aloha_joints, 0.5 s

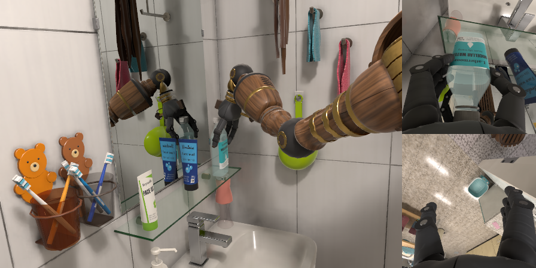R joints 8 107 91 -73 98 91, 425 -602 287, 0 0 -100, 0 100 0, 126, tips 0 -75 145, 23 74 147, 0 74 147, -23 74 147. L joints 58 3 62 -15 -104 -48, 759 328 124, 24 29 -93, -76 65 0, 69, tips 0 43 145, 23 -35 146, 0 -43 147, -23 -38 147. Torso joints 929. Camera -292 684 390, 94 -26 -21, -28 -96 -7
[1.013, 0.045, 1.083, -0.267, -1.821, -0.846, 0.54, 0.000, 0.043, 0.145, 0.023, -0.035, 0.146, 0.000, -0.043, 0.147, -0.023, -0.038, 0.147, 0.142, 1.863, 1.596, -1.275, 1.706, 1.595, 1.00, 0.000, -0.075, 0.145, 0.023, 0.074, 0.147, 0.000, 0.074, 0.147, -0.023, 0.074, 0.147, 0.929]

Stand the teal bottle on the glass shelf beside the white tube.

[1.042, 0.044, 1.085, -0.273, -1.848, -0.856, 0.43, 0.000, 0.015, 0.139, 0.023, -0.023, 0.144, 0.000, -0.020, 0.143, -0.023, -0.022, 0.144, 0.146, 1.859, 1.597, -1.278, 1.709, 1.596, 1.00, 0.000, -0.075, 0.145, 0.023, 0.074, 0.147, 0.000, 0.074, 0.147, -0.023, 0.074, 0.147, 0.929]
